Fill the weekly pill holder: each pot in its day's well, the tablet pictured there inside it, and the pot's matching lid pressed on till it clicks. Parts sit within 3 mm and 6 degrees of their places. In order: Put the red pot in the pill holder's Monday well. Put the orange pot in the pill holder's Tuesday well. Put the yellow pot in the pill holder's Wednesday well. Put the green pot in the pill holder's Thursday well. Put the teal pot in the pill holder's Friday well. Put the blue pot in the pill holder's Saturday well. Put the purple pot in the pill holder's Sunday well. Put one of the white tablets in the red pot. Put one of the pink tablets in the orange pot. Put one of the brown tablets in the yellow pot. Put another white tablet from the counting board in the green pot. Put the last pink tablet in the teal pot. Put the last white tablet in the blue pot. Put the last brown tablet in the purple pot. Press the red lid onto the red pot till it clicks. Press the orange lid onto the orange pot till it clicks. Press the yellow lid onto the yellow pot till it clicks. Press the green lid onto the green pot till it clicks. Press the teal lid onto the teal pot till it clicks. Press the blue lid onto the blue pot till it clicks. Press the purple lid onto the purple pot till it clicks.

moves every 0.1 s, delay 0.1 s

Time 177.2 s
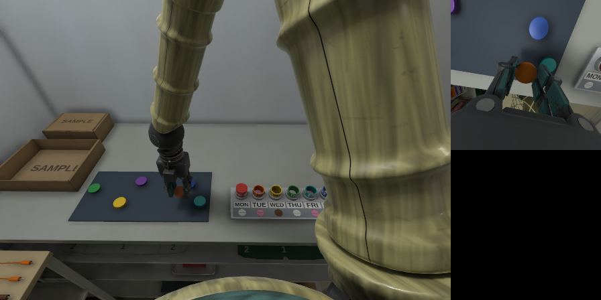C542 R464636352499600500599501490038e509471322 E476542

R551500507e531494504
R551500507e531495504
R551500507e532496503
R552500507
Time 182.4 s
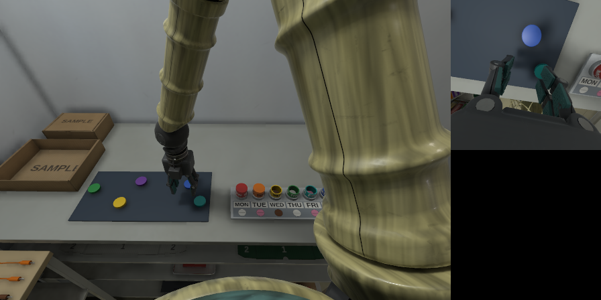C542 R461639355500600500599500490054e508473324 E476542

R448499497e472510496
R448500496e472511496
R449500496e472512495
R449500496e473513495
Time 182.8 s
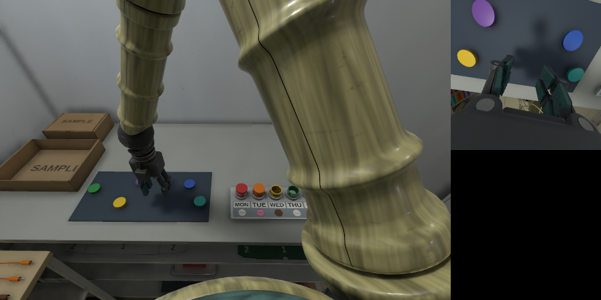C542 R438639353500600500599500490055e495477321 E476542

R449500496e473514496
R449500497e473514495
R454502497e475515496
R461505496e481516503
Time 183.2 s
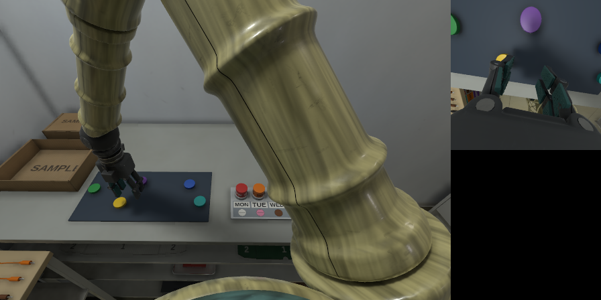C542 R416639351500600499599500490055e482483319 E476542

R473512498e488517511
R485519499e489517512
R493518500e491513507
R498512500501500500500e494508503
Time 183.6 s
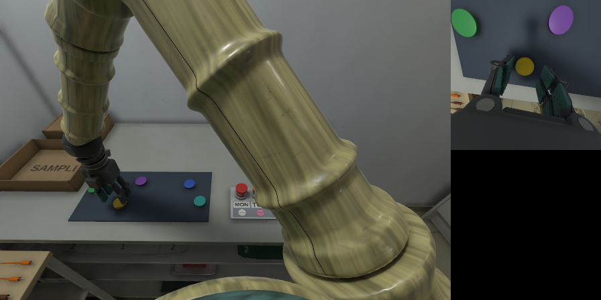C542 R406645350500600499599500490055e475491321 E476542

Re498504502
R501501500
hold
hold
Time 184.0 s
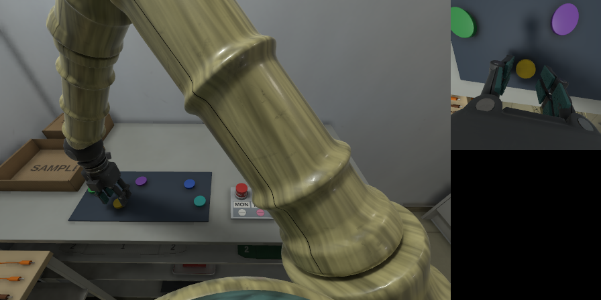C542 R405647350500600500599500490055e473493323 E476542

hold
R500506500
R500513500
R500513500
R500509499e499506507
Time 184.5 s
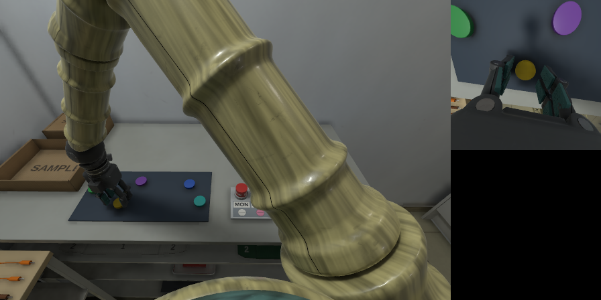C542 R405650350500600500599500490055e472494323 E476542

R500505499e501504507
Re500502502
hold
R500499500500500500460
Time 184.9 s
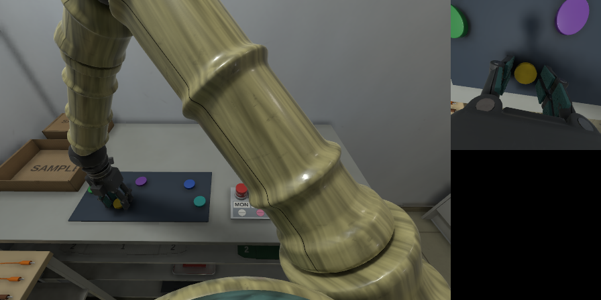C542 R405652350500600500599500490055e472496325 E476542

R501499500500500500460
R501500500500500500460
R500500500500500500461
R499498499
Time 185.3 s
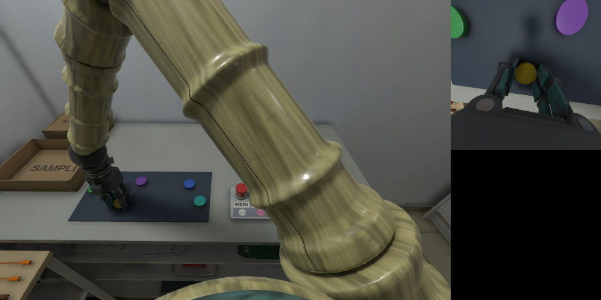C542 R406652350500600500599500490039e472496325 E476542

R500490499
R503480500
R513470501
R524465501
